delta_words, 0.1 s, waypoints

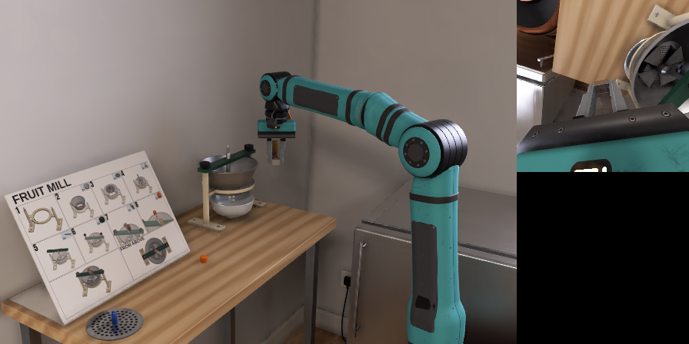R 58 500 1641, 0 100 0, -100 0 -4, 23. Camera 689, 0 31 95, 100 -1 0

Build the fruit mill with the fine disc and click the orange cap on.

R left 29 up 22 away 4 cw 13 close 23
